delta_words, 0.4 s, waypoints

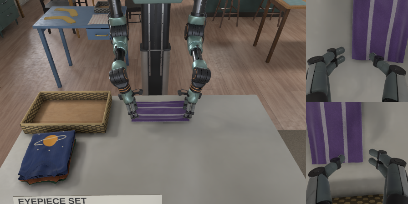R -92 812 848, 30 95 -5, 1 -5 -100, 55, tips 0 -37 146, 12 35 146, -12 35 146. L 177 813 850, -23 97 -5, -2 4 100, 56, tips 0 37 146, 12 -36 147, -12 -36 147. Base. Camera 872, 0 66 75, 100 0 0

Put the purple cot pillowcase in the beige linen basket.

R down 22 tipaway 0 open 1t500500500i500500500m500500500 L down 22 tipaway 0 open 1t500500500i500499500m500499500 B500500500
